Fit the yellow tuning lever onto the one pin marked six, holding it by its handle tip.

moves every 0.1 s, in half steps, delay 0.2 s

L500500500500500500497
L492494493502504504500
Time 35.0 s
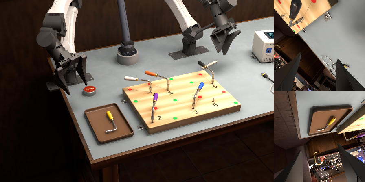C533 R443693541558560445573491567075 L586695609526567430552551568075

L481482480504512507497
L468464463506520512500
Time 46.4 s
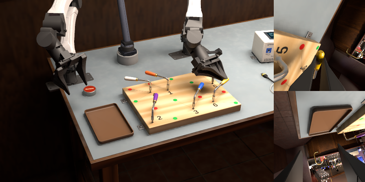C533 R443693541558560445573491567075 L583701565549558435543419460014

hold
hold
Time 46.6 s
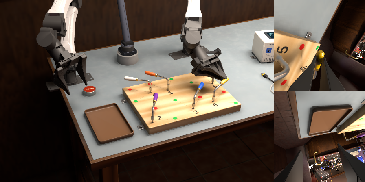C533 R443693541558560445573491567075 L583701565550557435542418460014

L496506497503500501510
L496498497498500501516
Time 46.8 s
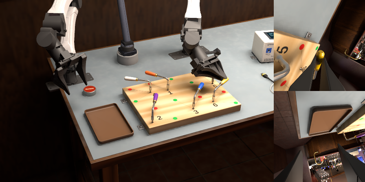C533 R443693541558560445573491567075 L582701565552557436541418461014

L495496498
L495496498
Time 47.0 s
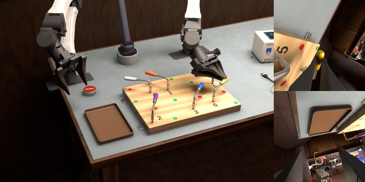C533 R443693541558560445573491567075 L582701565552556436541418461023

L492492502
L488486508
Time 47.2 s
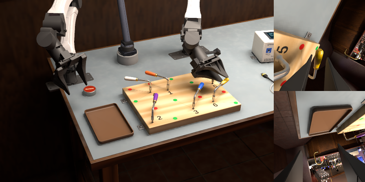C533 R443693541558560445573491567075 L582700565552556436541418461030

L483478515
L480466522496498500510
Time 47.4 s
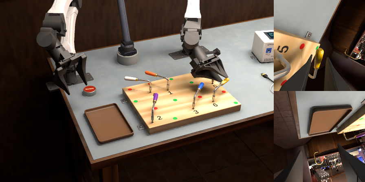C533 R443693541558560445573491567075 L582701565552557436541418461030

L475446526
L474430529497498499520
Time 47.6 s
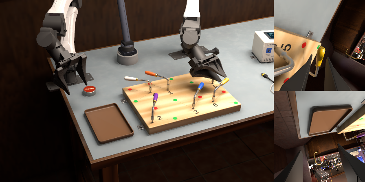C533 R443693541558560445573491567075 L580700566551557436541418460030

L473418531
L473414531497498499515
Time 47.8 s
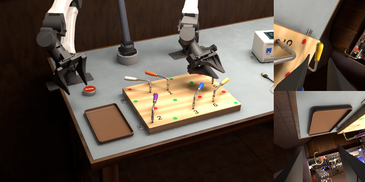C533 R443693541558560445573491567075 L579697568551557435541418461040

L478424527
L485440523
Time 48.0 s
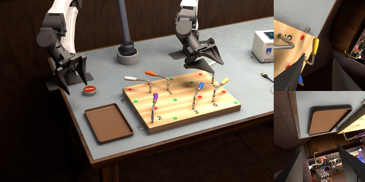C533 R443693541558560445573491567075 L576691571551557436541418460060

L492462515
hold
